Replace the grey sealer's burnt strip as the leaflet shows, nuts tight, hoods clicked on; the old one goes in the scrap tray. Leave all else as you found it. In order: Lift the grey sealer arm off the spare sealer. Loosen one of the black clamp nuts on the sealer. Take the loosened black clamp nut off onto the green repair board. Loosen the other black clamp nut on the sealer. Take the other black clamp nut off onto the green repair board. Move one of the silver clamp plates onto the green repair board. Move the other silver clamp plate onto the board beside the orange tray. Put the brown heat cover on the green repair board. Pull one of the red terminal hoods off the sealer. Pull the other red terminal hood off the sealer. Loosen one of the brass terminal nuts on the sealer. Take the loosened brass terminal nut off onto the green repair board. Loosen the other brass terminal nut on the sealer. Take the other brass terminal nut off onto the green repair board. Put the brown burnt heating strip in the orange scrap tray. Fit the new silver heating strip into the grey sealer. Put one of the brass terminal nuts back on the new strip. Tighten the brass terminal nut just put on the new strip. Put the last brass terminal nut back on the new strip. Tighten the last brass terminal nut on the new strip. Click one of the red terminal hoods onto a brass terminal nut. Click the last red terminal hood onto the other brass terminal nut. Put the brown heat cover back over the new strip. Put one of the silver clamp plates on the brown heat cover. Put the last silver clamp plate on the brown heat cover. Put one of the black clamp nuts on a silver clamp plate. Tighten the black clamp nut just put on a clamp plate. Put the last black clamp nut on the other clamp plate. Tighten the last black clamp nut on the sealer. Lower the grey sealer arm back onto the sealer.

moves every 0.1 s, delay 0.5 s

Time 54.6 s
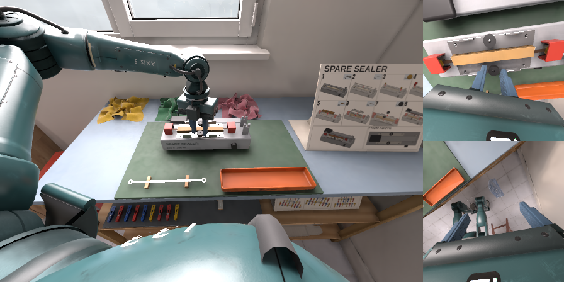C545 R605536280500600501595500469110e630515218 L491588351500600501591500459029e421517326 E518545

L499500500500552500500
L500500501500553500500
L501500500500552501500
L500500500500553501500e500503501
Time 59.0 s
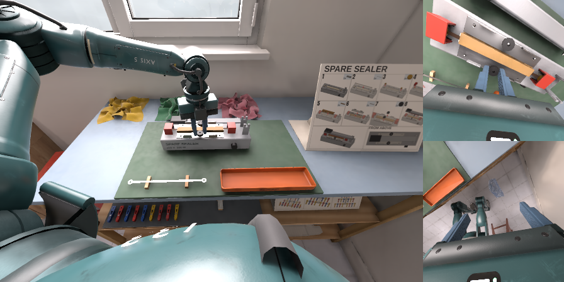C545 R605536280500600501595500469110e630515218 L491588351500600501594500534022e422514325 E518545

L500499499500473500500
L500500500500490500500
hold
hold
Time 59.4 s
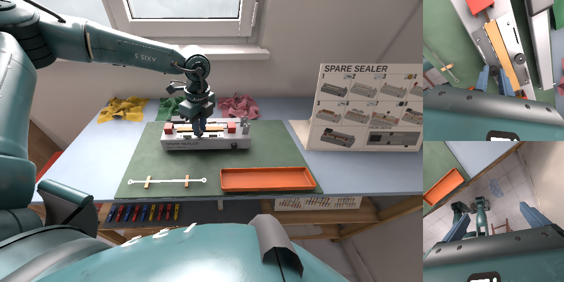C545 R605535280500600501595500469110e630515218 L491588351500600500553500585022e423511325 E518545

hold
L500497500
L500495500
L499490500500501500500
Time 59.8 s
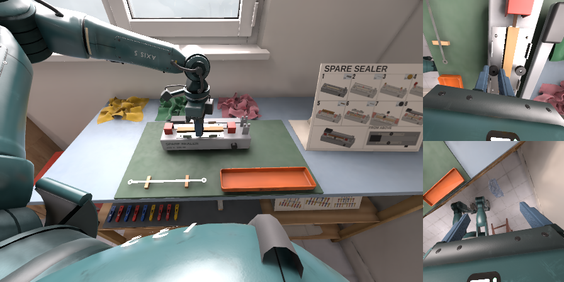C545 R605536280500600501595500469110e630515218 L491587351500600501514499599022e424509324 E518545

L496488498500504500500
L486489494500515500500
L475493488500527500500
L461496482499540500500
L452498478499550501500e451513477
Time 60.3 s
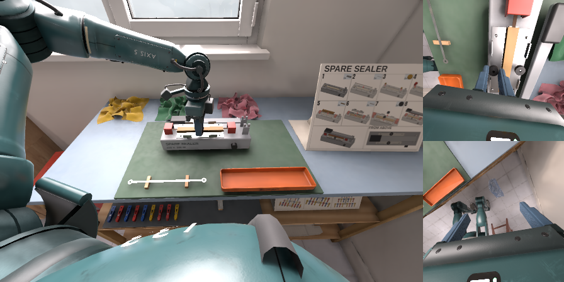C545 R605536280500600501595500469110e630515218 L491586351500600500514500599022e424509324 E518545

L447500476500556501500e447517470
L447501476500556501500e449522466
L448503476500557501500e450534463
L450507477500557501500e456541461
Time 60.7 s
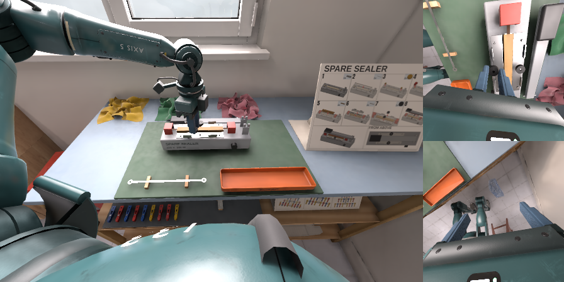C545 R605536280500600501595500469110e630515218 L483582347500600501542499591022e412510319 E518545

L454518479500557501500e462541459
L459528482500555501500
L465536484500552501500
L471540486500547501500
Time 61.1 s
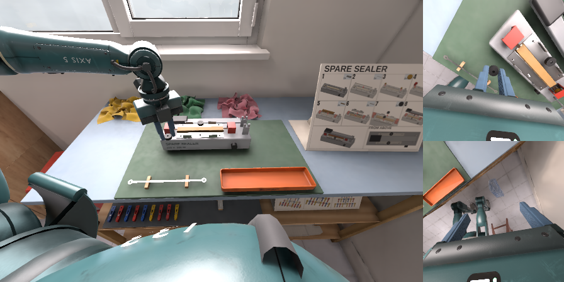C545 R605536280500600501595500469110e630515218 L464582339500600501591500542022e395516309 E518545

L480535491500534501500
L488527495500520501500
L495517498500509500500
L498508499
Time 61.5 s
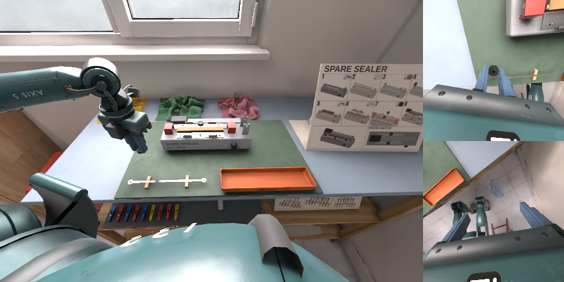C545 R605536280500600501595500469110e630515218 L444588330501600501593500462022e378533292 E518545

L500502500
hold
hold
L500500500
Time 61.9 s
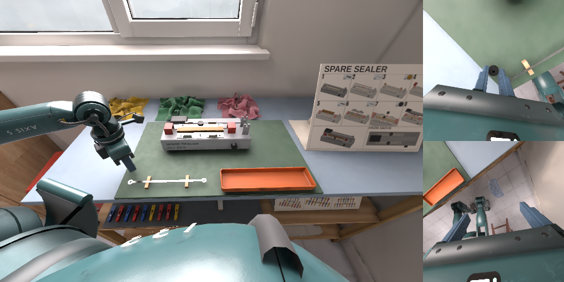C545 R605536280500600501595500469110e630515218 L435603326500600500562500422022e374542282 E518545

hold
hold
hold
L500500500500500500510
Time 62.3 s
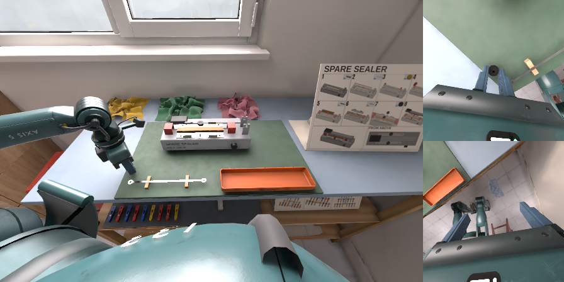C545 R605536280500600501595500469110e630515218 L434605326500600501560500420022e374542281 E518545

L500500500500500500508
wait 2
L500499500
L500495500500501500500
L502488501500505500500
L507478505500515500500
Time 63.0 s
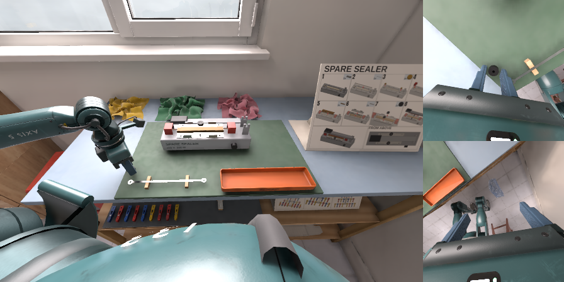C545 R605536280500600501595500469110e630515218 L434605326500600501560500420030e374542281 E518545

L513469510501527501500
L520463515501541501500
L526464519500550500500
L530469523500554500500
L534477525500556501500
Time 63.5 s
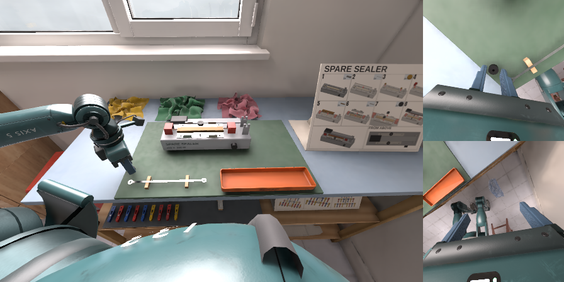C545 R605536280500600501595500469110e630515218 L435602326500600500558500419030e374542281 E518545

L537488527500556501500
L540496530500556500500
L542499531500557500500e539484537
L542499531501556500500e541485533
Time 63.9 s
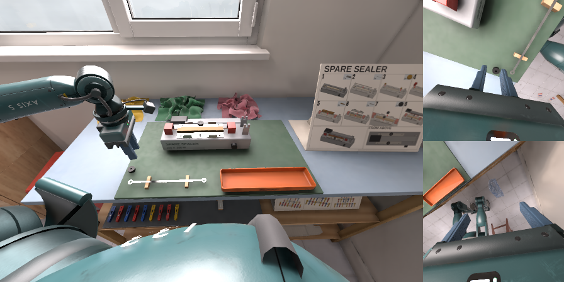C545 R605536280500600501595500469110e630515218 L443588332500600501507501400030e378535292 E518545

L542500531501556500500
L542500532501556500500
L541501531500554500500
L537502528500549500500
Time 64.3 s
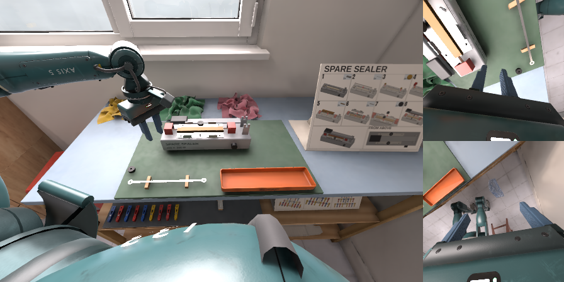C545 R605536280500600501595500469110e630515218 L459582343500600500432500427030e391525308 E518545

L528506521501538500500
L517508514501525500500
L508508507501512500500
L502505503501504500500
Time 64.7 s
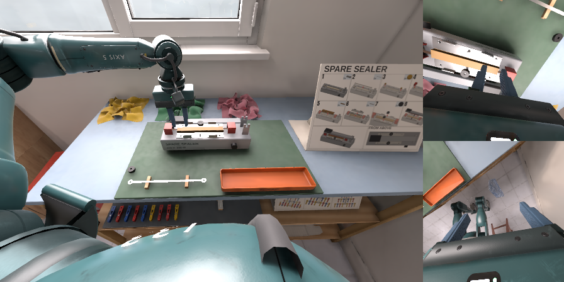C545 R605536280500600501595500469110e630515218 L477582356500600500400500500030e409521322 E518545

hold
hold
hold
hold
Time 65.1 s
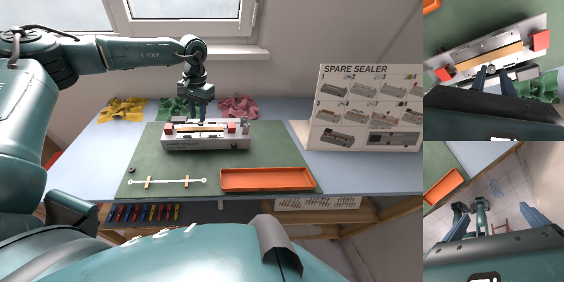C545 R605536280500600501595500469110e630515218 L489584365500600499416500555030e424524329 E518545

L500500500
hold
hold
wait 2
L500501501
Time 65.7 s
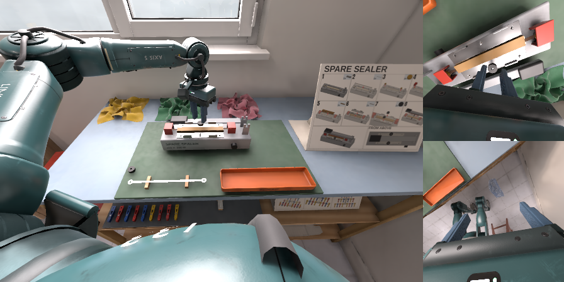C545 R605536280500600501595500469110e630515218 L490585366500600500418500558030e424524329 E518545

Le502496500
hold
L501499500
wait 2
L500501500
L501504500500501500500
L501506500
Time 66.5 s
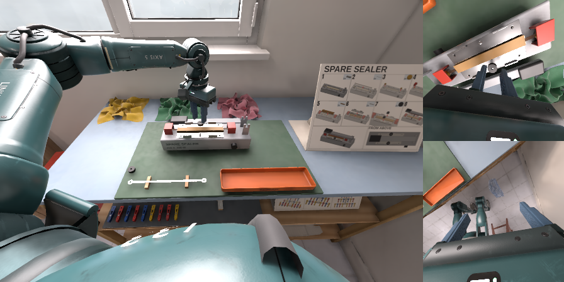C545 R605536280500600501595500469110e630515218 L490585366500600500418500558030e425523329 E518545

L501508500500501500500
L501507500
L501504499
hold
L500501500
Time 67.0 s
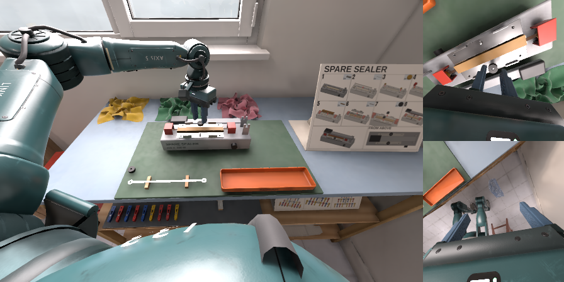C545 R605536280500600501595500469110e630515218 L490586366500600500419500558030e425524329 E518545

L500500500500500500470
L500500500
hold
hold
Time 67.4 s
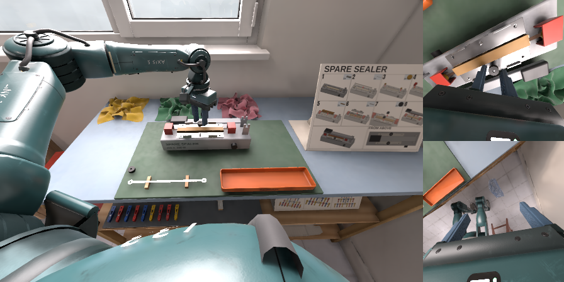C545 R605536280500600501595500469110e630515218 L491589366500600500419500559030e425525329 E518545

hold
hold
L501500500500477499500
L501500500500454499500
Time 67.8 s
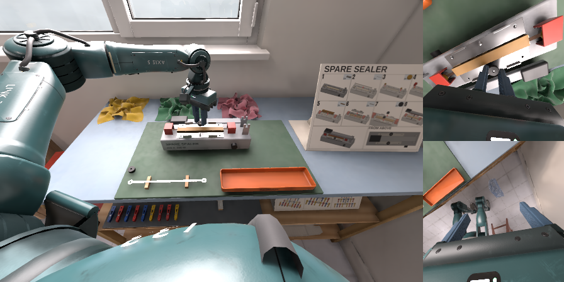C545 R605536280500600501595500469110e630515218 L491589366500600500419500559022e425525329 E518545

L501500500500444499500
L501500500500444499500e501494499
L501500500500443499500
L501500500500444499500
L501500500500444498500
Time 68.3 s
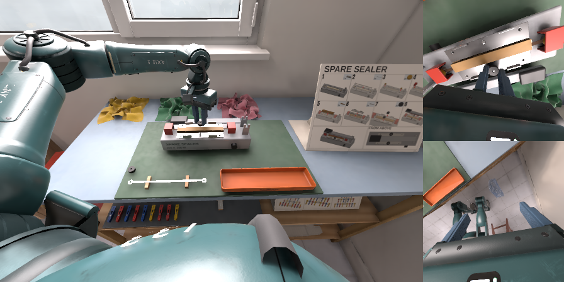C545 R605536280500600501595500469110e630515218 L491589366500600500408500540022e425525329 E518545

L501500500500444498500e501494499
L501500500500444499500
L501500500500444499500
L500500500500443499500
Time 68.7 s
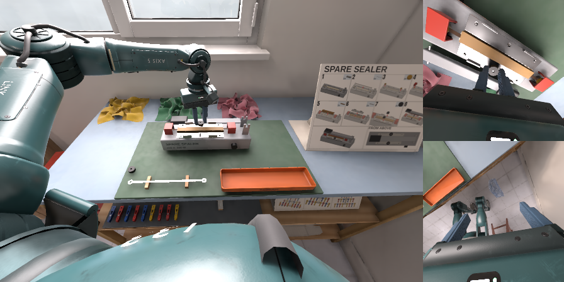C545 R605536280500600501595500469110e630515218 L491589366499600500409500459022e426523329 E518545

L500500500501443499500
L501500500501444500500e502492498
L501500500500444500500
L501500500500444499500
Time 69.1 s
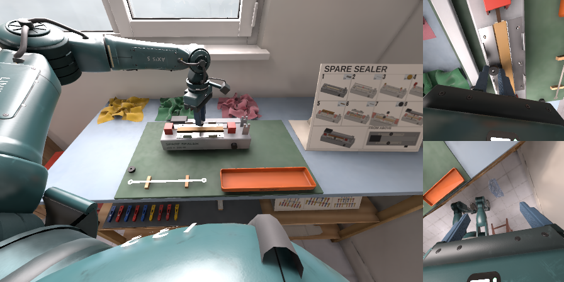C545 R605536280500600501595500469110e630515218 L491589366500600500467500406022e426521329 E518545

L500500500500444499500
L500500500500444499500e503491498
L501500500500444499500
L501500500500443500500
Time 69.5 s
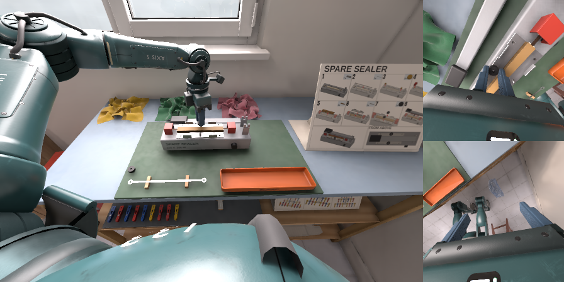C545 R605536280500600501595500469110e630515218 L491588366500600501547501412022e427519328 E518545

L501500500500444499500
L501500500500444499500
L500500500500444499500
L500500500500444499500e501498500
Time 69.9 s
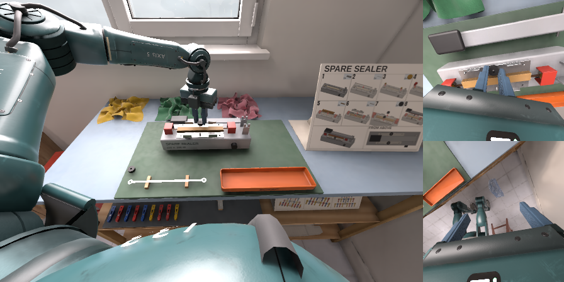C545 R605536280500600501595500469110e630515218 L491588366500600501597500475022e428516328 E518545

L500500500500443499500
L501500500500443499500
L501500500500447499500
L501500500500467499500
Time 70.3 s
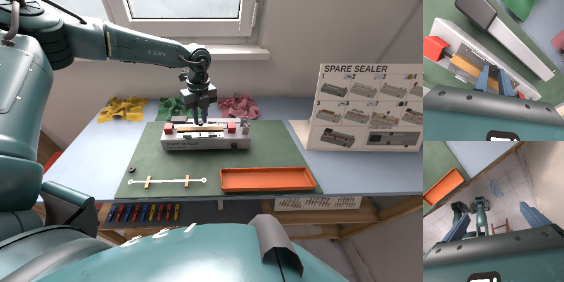C545 R605536280500600501595500469110e630515218 L491588366499600501584500554022e429513327 E518545

hold
hold
L500500500500500500500
hold
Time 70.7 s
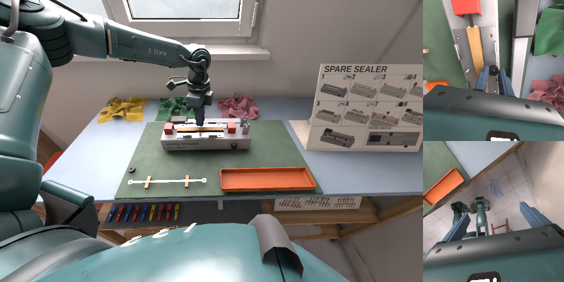C545 R605536280500600501595500469110e630515218 L491589366499600500517500599022e430511327 E518545

L501500500500501500510
L501500500500501500507
hold
L499500500
L499500500500504500500
L499500500500523500500
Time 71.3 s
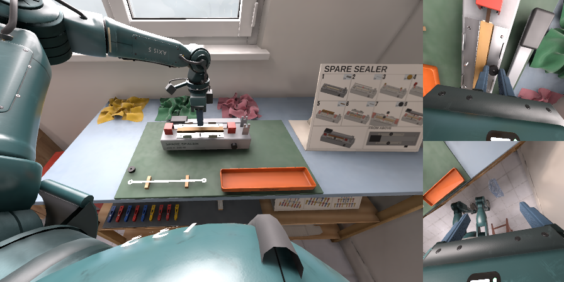C545 R605536280500600501595500469110e630515218 L491589366500600500497500600022e430510327 E518545

L500500500500544500500
L500500500500554500500
L500500500500556501500
L500500500501556501500
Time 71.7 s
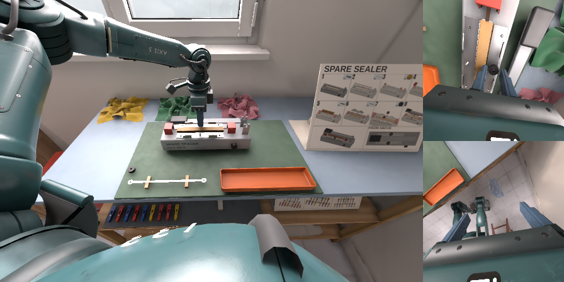C545 R605536280500600501595500469110e630515218 L491589366500600500498500600029e431510327 E518545

L500500500501557500500e497504501
L500500500500557500500
L500500500500557501500
L500500500500556501500
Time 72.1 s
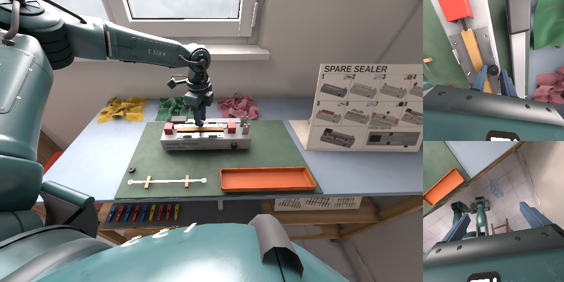C545 R605536280500600501595500469110e630515218 L491588366500600500549500587029e429513327 E518545

L500501500500556500500
L500500500500556500500
L500500500500557500500e498504500
L500500500500556500500
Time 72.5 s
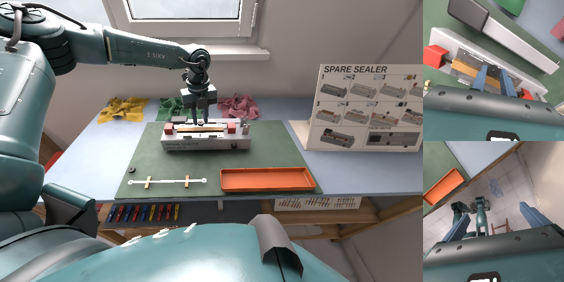C545 R605536280500600501595500469110e630515218 L491589366500600501598500522029e428516328 E518545

L500500500500557501500
L500500500500557501500
L500500500500557500500
L500500500500557500500e498503500
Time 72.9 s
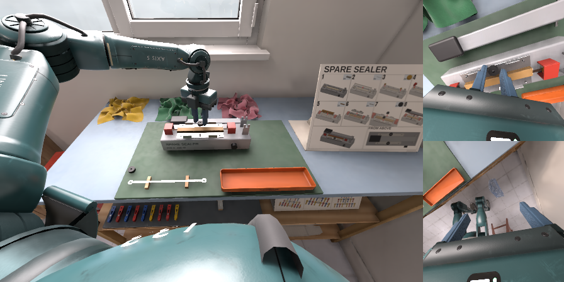C545 R605536280500600501595500469110e630515218 L491589366500600501582500443029e426520329 E518545

L500500500500557500500
L500500500500557501500
L500500500500556501500
L500500500500557500500e500503501
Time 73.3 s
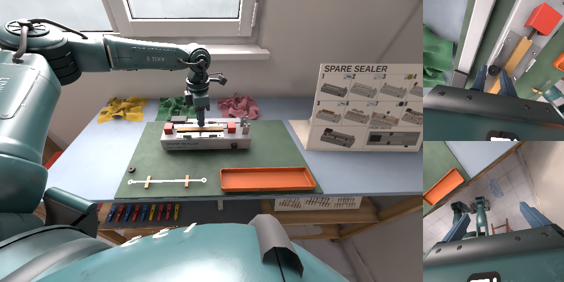C545 R605536280500600501595500469110e630515218 L491588366500600500514500401029e426521329 E518545

L500500500500557500500
L500500500500557500500
L500501500500554501500
L500500500500534500500
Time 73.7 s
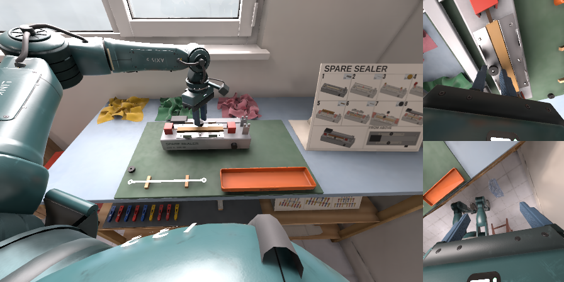C545 R605536280500600501595500469110e630515218 L491588366500600500436500423029e425523329 E518545

L501500500500513500500
L500500500
L500500500500500500471
hold
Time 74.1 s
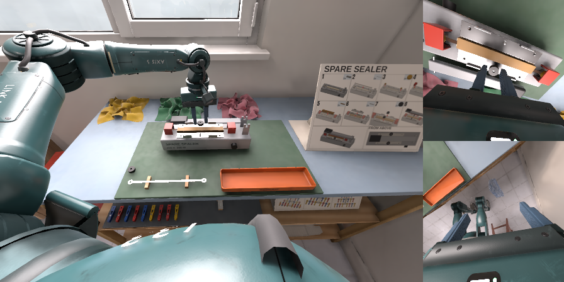C545 R605536280500600501595500469110e630515218 L491588366501600500400501495029e425525329 E518545

L500500500
hold
L500500500500496500500
L500500500500477500500e500495499
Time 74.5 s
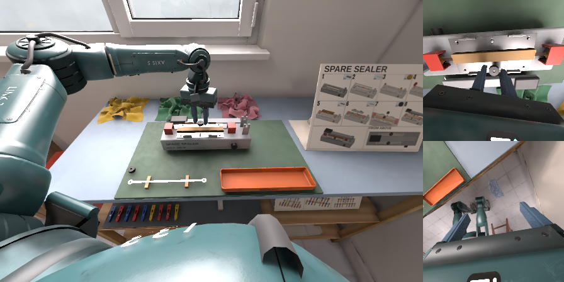C545 R605536280500600501595500469110e630515218 L491589366500600500403500526029e425526330 E518545

L500500500500456500500
L501500500500445500500
L501500500500443499500
L500500500500443499500e501494499
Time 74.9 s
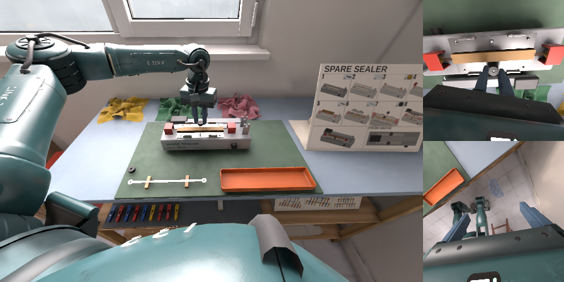C545 R605536280500600501595500469110e630515218 L491589366500600500403500526022e425526330 E518545

L500500500500444499500
L500500500500444499500
L501500500500443499500
L501500500500443500500
